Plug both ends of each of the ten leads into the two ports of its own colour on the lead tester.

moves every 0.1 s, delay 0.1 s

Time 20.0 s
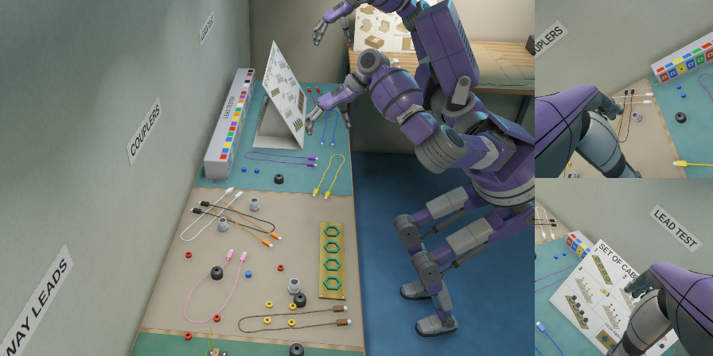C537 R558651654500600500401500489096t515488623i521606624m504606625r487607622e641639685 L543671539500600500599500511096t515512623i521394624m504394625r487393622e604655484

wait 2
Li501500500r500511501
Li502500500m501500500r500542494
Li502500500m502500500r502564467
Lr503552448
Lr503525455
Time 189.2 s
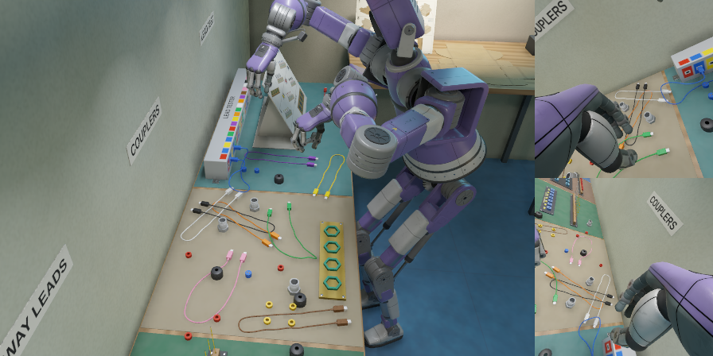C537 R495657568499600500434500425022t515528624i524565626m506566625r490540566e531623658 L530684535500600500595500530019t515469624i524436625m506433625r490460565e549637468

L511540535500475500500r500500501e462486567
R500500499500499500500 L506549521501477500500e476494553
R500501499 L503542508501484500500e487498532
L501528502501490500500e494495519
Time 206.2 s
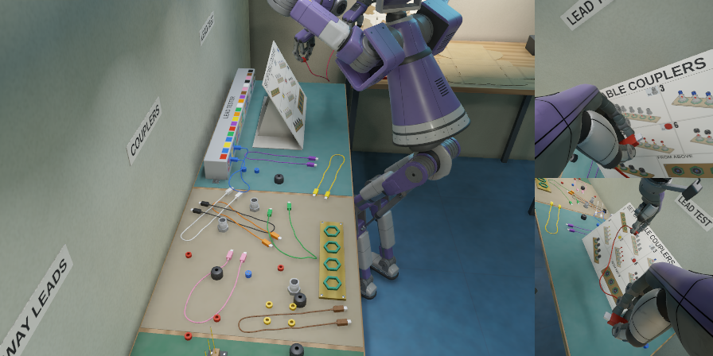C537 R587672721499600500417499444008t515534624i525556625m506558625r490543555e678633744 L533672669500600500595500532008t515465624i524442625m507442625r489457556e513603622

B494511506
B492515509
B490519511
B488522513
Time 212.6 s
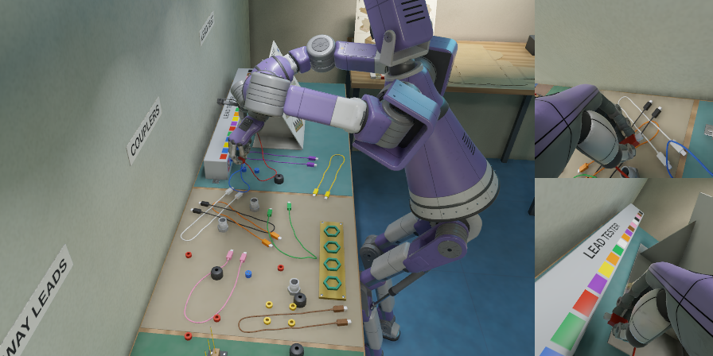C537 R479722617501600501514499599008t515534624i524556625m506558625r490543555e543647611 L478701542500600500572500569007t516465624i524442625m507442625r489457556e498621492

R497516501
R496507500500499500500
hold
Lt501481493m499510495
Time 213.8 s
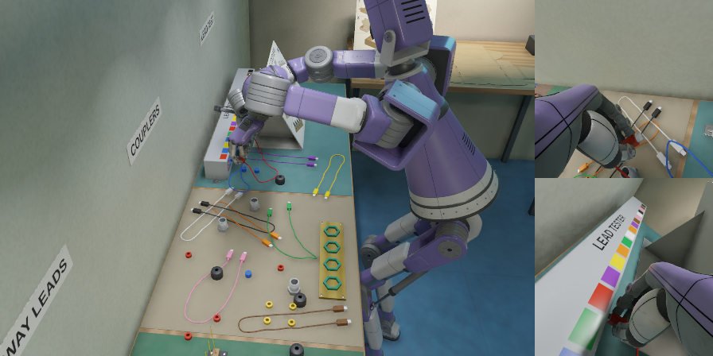C537 R476726618500600500518500598008t515534624i524556626m506558625r490543555e542653606 L478701542500600500572500569007t515465624i524442625m507442625r489457556e498621492

R496502501500500505500e502505507
R496501500501500509500e505500515
R497501501501500509500e505498515
R498501500501500507500
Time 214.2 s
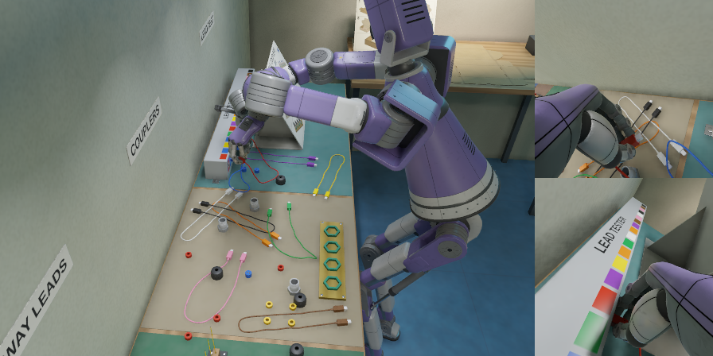C537 R475727618491600501518500598008t514534624i524556625m506558625r490543555e543655609 L478701542499600500572501569007t515465624i524442625m507442625r489457556e498621492

R498500500500500504500
hold
hold
hold
R497500501
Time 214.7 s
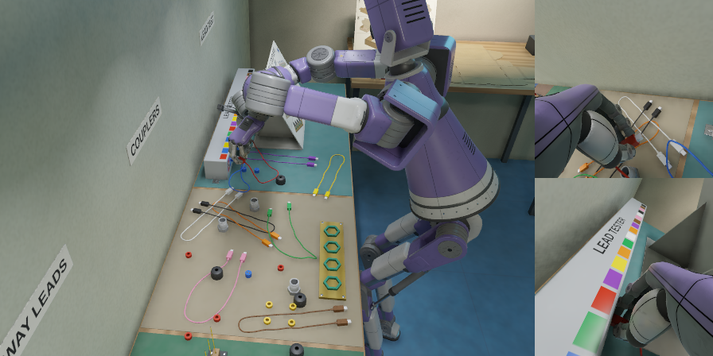C537 R475727618488599501518501598008t514534624i524556625m506558625r490543555e544654611 L478701542499600500572501569007t515465624i524442625m507442625r489457556e498621492

R497499501
hold
R497499500
R497500499
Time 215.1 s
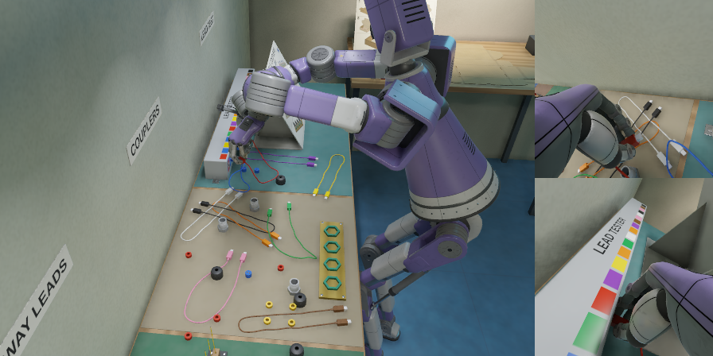C537 R475727618488599501518501598008t514534624i524556625m506558625r490543555e544654611 L478701542499600500572501569007t515465624i524442625m507442625r489457556e498621492

hold
R497500500t506520493i497489496
hold
hold
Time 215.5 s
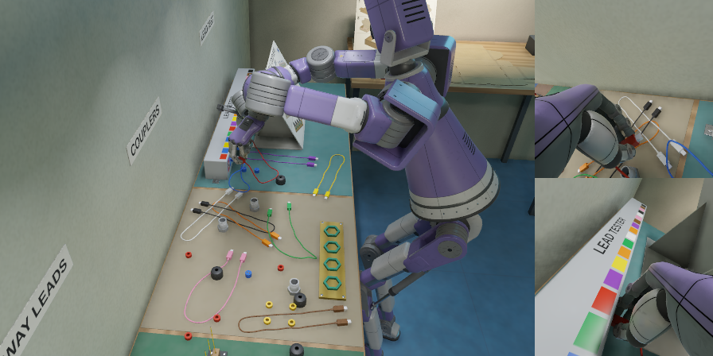C537 R474727618488599501518501598008t514534624i524556625m506558625r490543555e544654611 L478701542499600500572501569007t515465624i524442625m507442625r489457556e498621492

R496500500500500499500t507526490i497486494m500488495
R494499500500500497500t507527489i497485494
R490498501500500495500t508527488m499488494
R489498501499500493500m498487494
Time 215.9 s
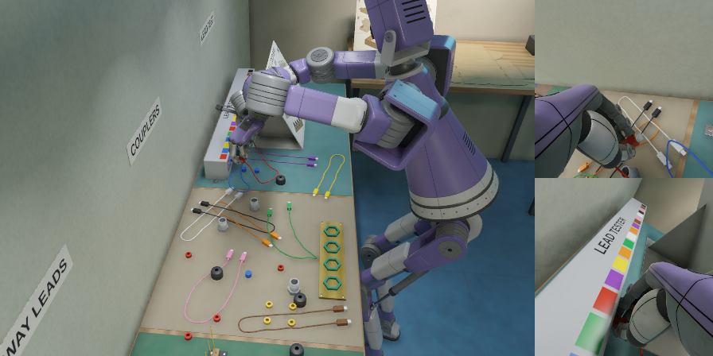C537 R474727618492600501518500598007t513535624i522556626m507558625r490543555e542656606 L478701542499600500572501569007t515465624i524442625m507442625r489457556e498621492

R491498500499499494500
R493498501500499496500
R493499501500499498500
Rt505526489m500487493
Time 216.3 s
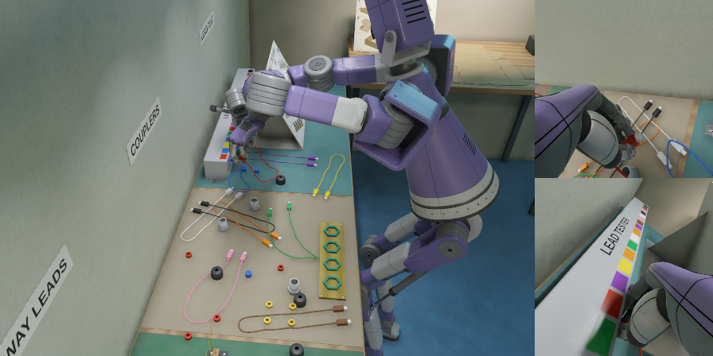C537 R473727618500600500519500598007t513535624i522556626m505557625r490543555e540659596 L478701542499600500572501569007t515465624i524442625m507442625r489457556e498621492

hold
hold
R496499501t504520492i499489495m499490495
R498499501t502507498i500496499m499497499
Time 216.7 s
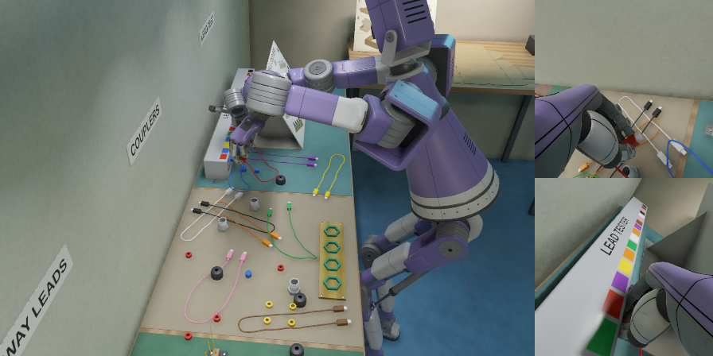C537 R473727618500600501519499598007t512535624i521556626m506557625r490543555e540659596 L478701542499600500572501569007t515465624i524442625m507442625r489457556e498621492

R500500500t500499500i500501500m500501500e503500516
R504500500499498500500t500499500i500501500m500501500e505501521 Lt503481493i498509497
R507501499499496500500t500498500i500502500m500502500
R510502499500494499500t500498500i500502500m500502500
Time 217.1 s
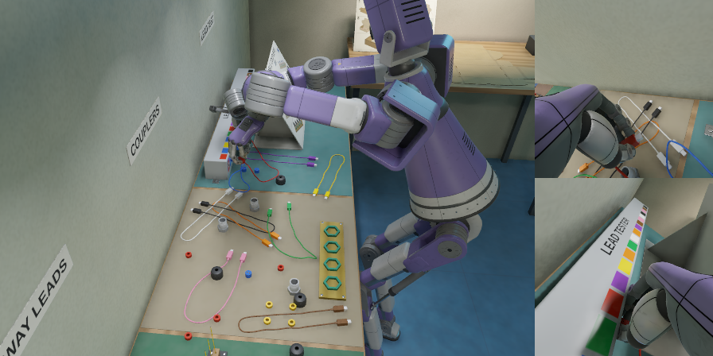C537 R473726618499600500517500599011t512532624i521558626m506559625r490543555e542658604 L478701542500600500572500569007t516465624i524442625m507442625r489457556e498621492

R509503499500495499500t501495500i500506500m500505500r500499502
R506501499500497500500t502496500i501506499r500499505
Rt502498501i502504500r500498508
R501500500t502501501i502502500r500498506
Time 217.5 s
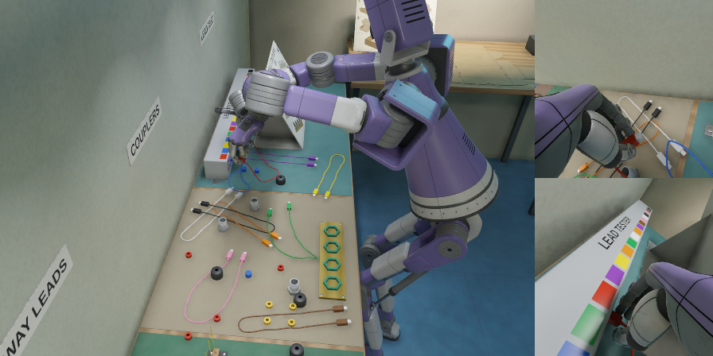C537 R477727617500600501511499599020t513528624i522563625m506564625r490542559e544658610 L478701542500600500572500569007t516465624i524442625m507442625r489457556e498621492

Rr500499505
Rt501501500r500500503
hold
hold
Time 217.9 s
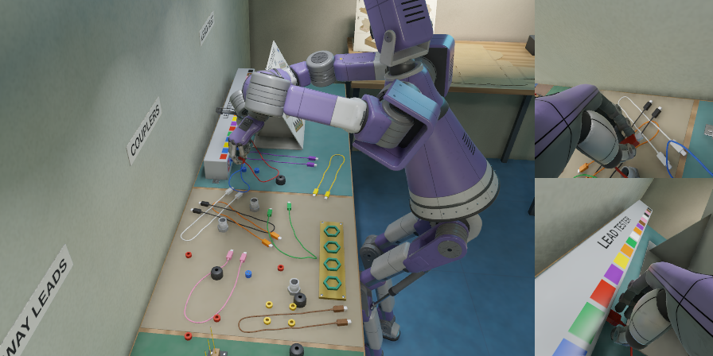C537 R477727617500600500511500599020t515529625i523565626m506564625r490540565e544658610 L478701542500600500572500569007t516465624i524442625m507442625r489457556e498621492

Rr500500501
R501498500
R502494500
R503483500 Lt501482493
R504471499500499500500
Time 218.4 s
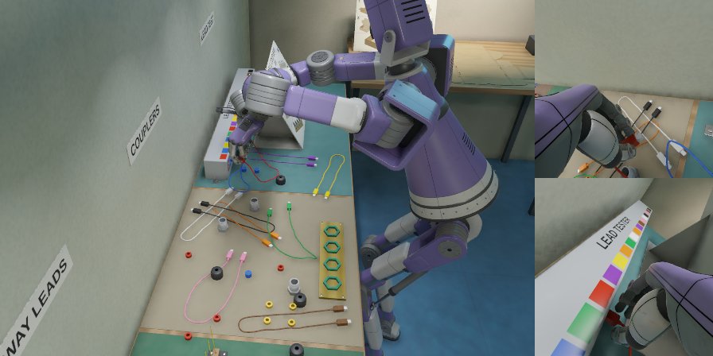C537 R477726617500600500511500599020t515529625i523565626m506564625r490540566e545656612 L478701542500600500572500569007t516465624i524442625m507442625r489457556e498621492

R502459498500497500500
R498453496499495500500e501471510
R490447493500492499500e500468501
R485444490500488499500e497468495
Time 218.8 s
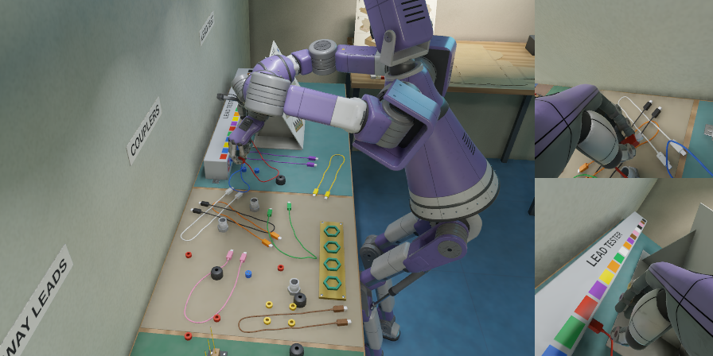C537 R477709616499600500506500600020t515529625i523565626m506564625r490540566e545645616 L478701542500600500572500569007t516465624i524442625m507442625r489457556e498622492

R482442488500486499500e497470491
R481441489500485500500e498470490
R481440489500485500500e498469486
R483441490500485500500e498470485
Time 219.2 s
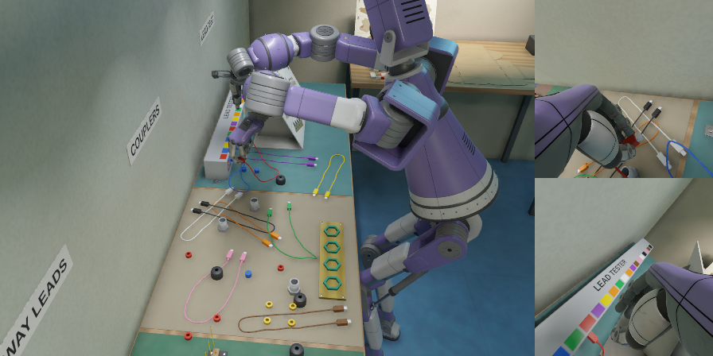C537 R470684612500600500486500599020t515529625i523565626m506564625r490540566e544632612 L478701542500600500572500569007t516465624i524442625m507442625r489457556e498622492

R493442490500486500500e504471494
R505443493500486501500e512468509 L500500501500499500500
R527456497500488500500 L500502506500496500500
R544470502500491500500 L499504514500491500500
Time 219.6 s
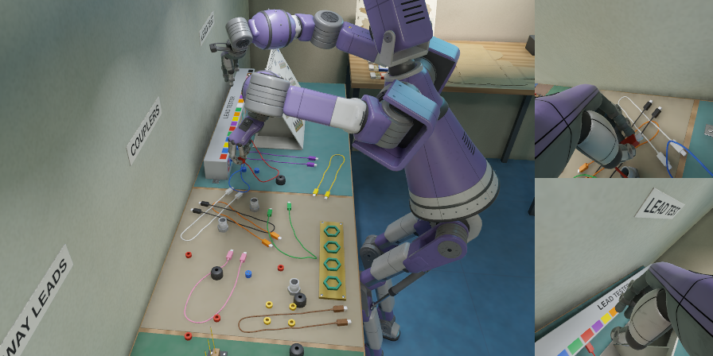C537 R468661608500600501467499594020t515529625i523565626m506564625r490540566e549620615 L478701542500600500571500570007t516465624i524442625m507442625r489457556e498622493

R557484506500494500500e538480549 L497511526500483500500
R561492508500496500500e544476544 L495515537500476500500
R562504510e545479538 L495518543500471500500
R560515512499501499500e541492535 L496519545500470500500
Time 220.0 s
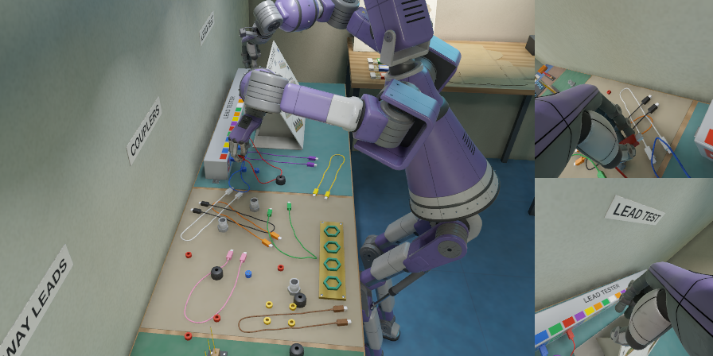C537 R491655610499600501458498591020t515529625i523565626m506564625r490540566e566611633 L476706554500600500550500586007t516465624i524442625m507442625r489457556e498629512

R550529516499505498500e531506530 L496522541500473501500
R540543519499508498500 L496526535500477501500
R529553520499510499500 L497528521501485500500
R523557521500512499500 L497529509501493500500
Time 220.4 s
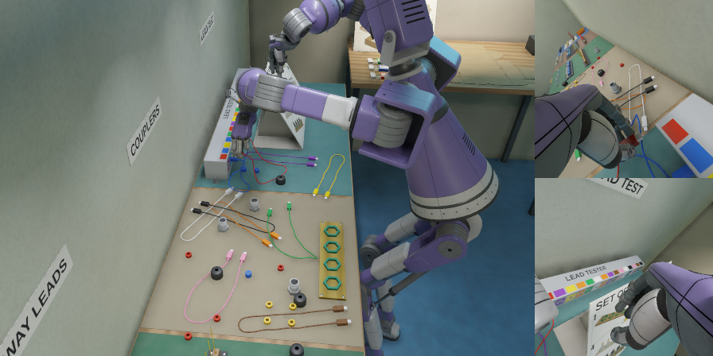C537 R510667617499600501465499594020t515529625i523565626m506564625r490540566e576617644 L475715569500600499517501599007t516465624i524442625m507442625r489457556e504643531

R519556520500512499500e505526513 L497526502
R518555519500511499500e505524511 L497523500
R515544515500509500500 L497514500500500501500
R510531511500506500500 L497507500
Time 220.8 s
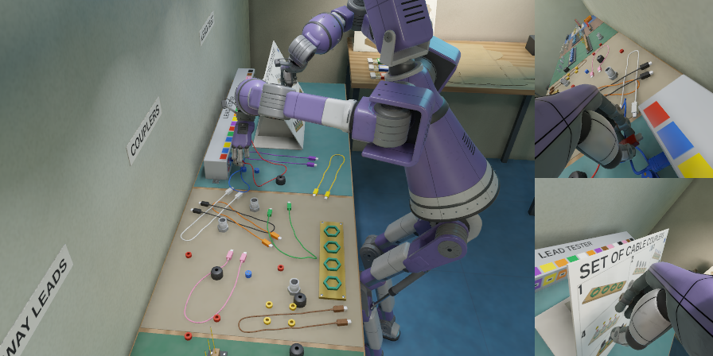C537 R518690625500600500480500598020t515529625i523565626m506564625r490540566e578627649 L474726571500600499513501599007t516465624i524442625m507442625r489457556e506650534

R505515506500503500500 L497500500
hold
hold
hold
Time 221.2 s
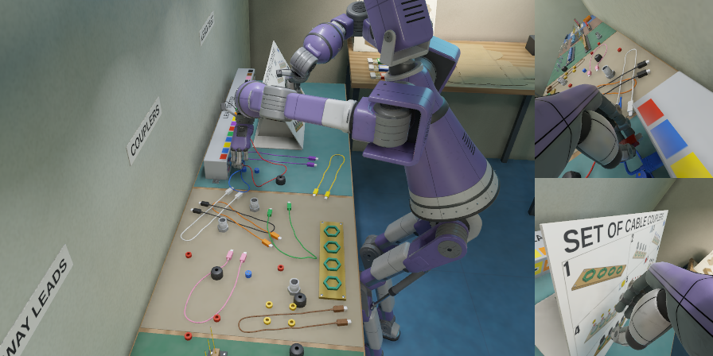C537 R520696627500600500484500599020t515529625i523565626m506564625r490540566e579629650 L474726571500600499513501599007t516465624i524442625m507442625r489457556e506650534

L499500500500499500500
L497500500
L495501501501498500500
L493501501501497500500
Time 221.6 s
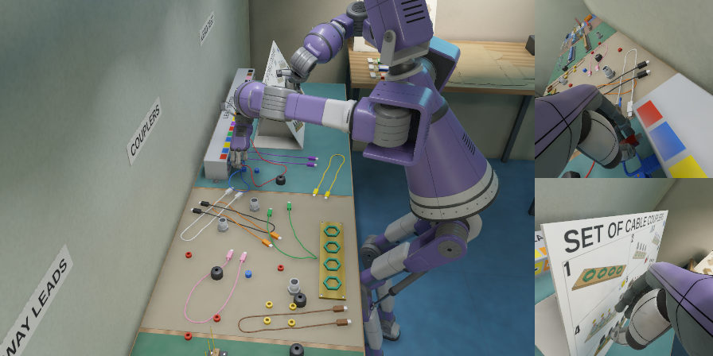C537 R520696627500600500484500599020t515529625i523565626m506564625r490540566e579629650 L472726571500600500512500599007t516465624i524442625m507442625r489457556e506650535

L493500501
L494500501
L495501501500500505500
L496502500501500509500
